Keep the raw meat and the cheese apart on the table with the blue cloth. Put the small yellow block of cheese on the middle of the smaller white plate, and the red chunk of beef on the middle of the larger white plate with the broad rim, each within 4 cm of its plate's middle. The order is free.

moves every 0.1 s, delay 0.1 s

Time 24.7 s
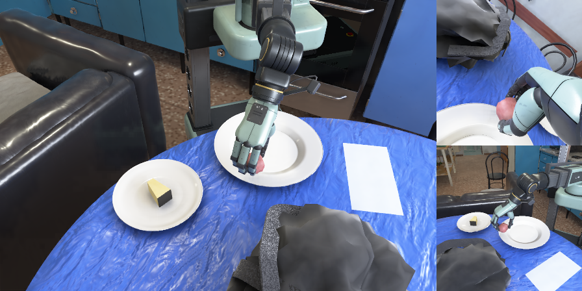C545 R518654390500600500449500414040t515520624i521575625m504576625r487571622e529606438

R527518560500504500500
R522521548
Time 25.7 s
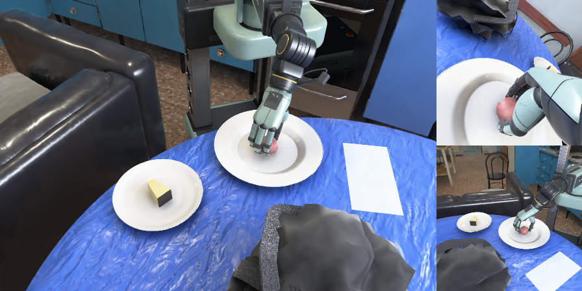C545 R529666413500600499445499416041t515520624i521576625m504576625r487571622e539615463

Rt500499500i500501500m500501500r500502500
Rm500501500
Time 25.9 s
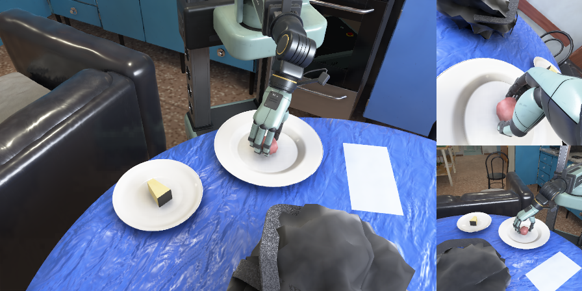C545 R529666413500600500446500416044t515518624i521577625m504577625r487571622e539615463

Rt500498500i500503500m500503500r500504500
Rt500494500i500506500m500506500r500507500
Rt500493500m500504500r500509500
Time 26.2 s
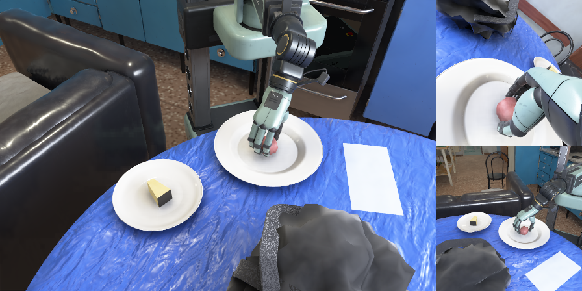C545 R529666413500600500446500416046t515518624i521578625m504579625r487573622e539615463

Rt500495500i500502500m500501500
Rt500498500i500499500
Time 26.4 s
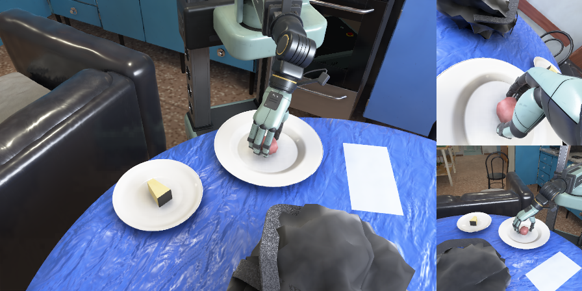C545 R529666413500600500446499416054t515513624i521582625m504582625r487579622e539616463

hold
hold
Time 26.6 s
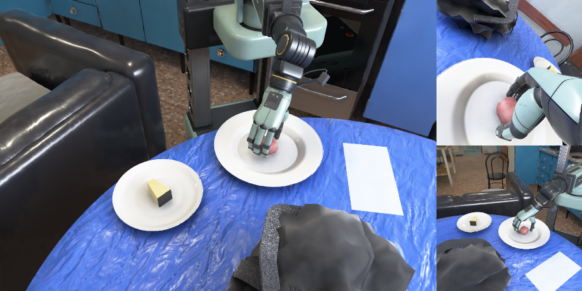C545 R529666413500600500446499416055t515511624i521582625m504582625r487582622e539616463

R500490500t500497500i500503500m500503500r500504500
R500479500t500494500i500507500m500507500r500507500
R500463501t500491500i500510500m500510500r500510500
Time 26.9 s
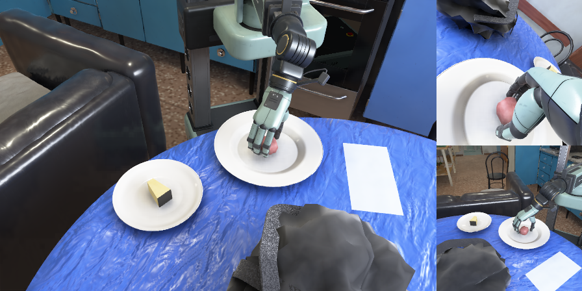C545 R529665413500600500446499416056t515511624i521582625m504582625r487583622e539615463

R500451503t500489500i500511500m500511500r500511500
R500441507
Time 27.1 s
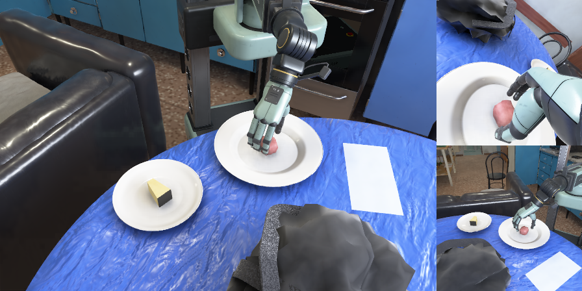C545 R529660413500600499446499416067t515506624i521588625m504588625r487589622e539611463

R500438510
R500440514
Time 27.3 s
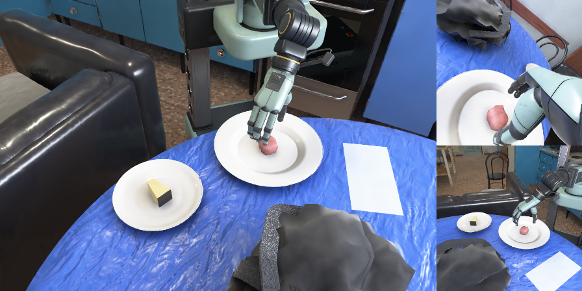C545 R529651414500600499445499416080t515500624i521595625m504594625r487595622e539604464

R500445516
R501458514
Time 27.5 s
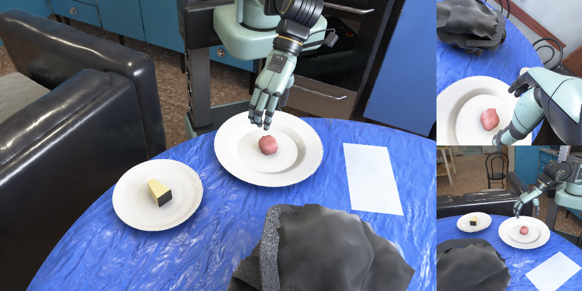C545 R529640416500600499446499416082t515498624i521595625m504595625r487596622e539596466

R501472511
R500486506
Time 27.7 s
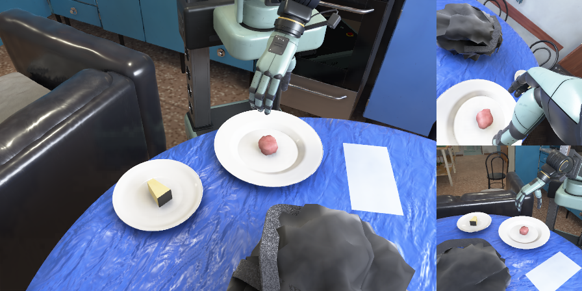C545 R529632419500600499446499416082t515498624i521595625m504595625r487596622e539590468

hold
hold
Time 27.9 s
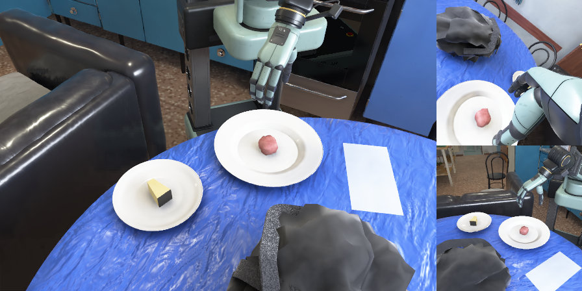C545 R529629420500600499446499416082t515498624i521595625m504595625r487596622e539587469

hold
hold
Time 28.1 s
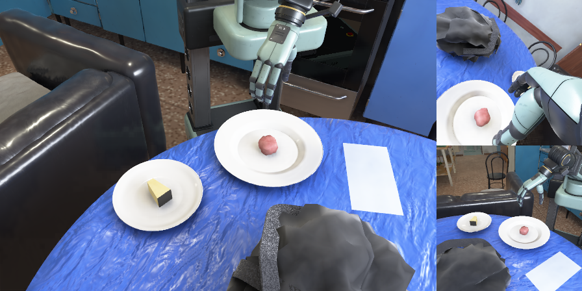C545 R529628421500600499446499416082t515498624i521595625m504595625r487596622e539587469

hold
hold
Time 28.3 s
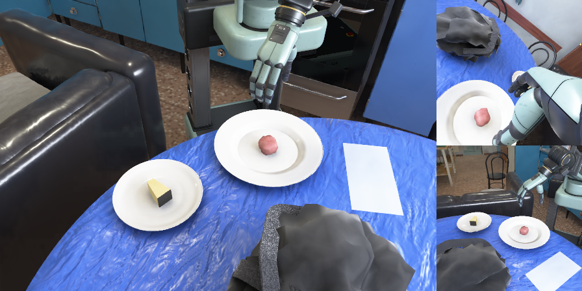C545 R529628421500600499446499416082t515498624i521595625m504595625r487596622e539587469

hold
hold
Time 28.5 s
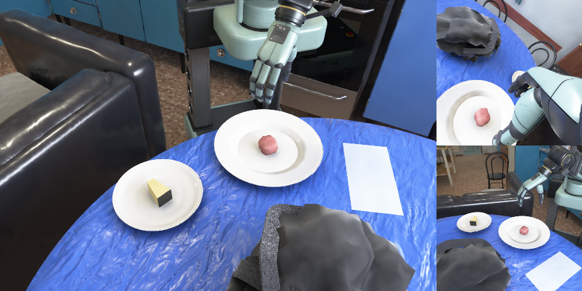C545 R529628421500600500446499416082t515498624i521595625m504595625r487596622e539587469

hold
hold
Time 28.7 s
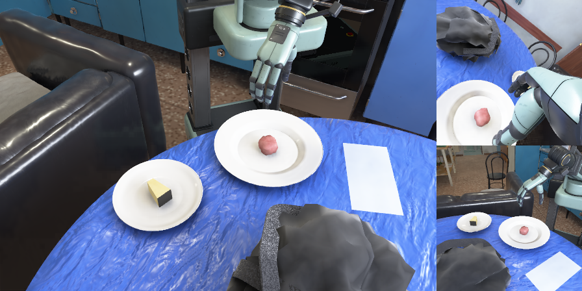C545 R529628421500600500446499416082t515498624i521595625m504595625r487596622e539587469

done
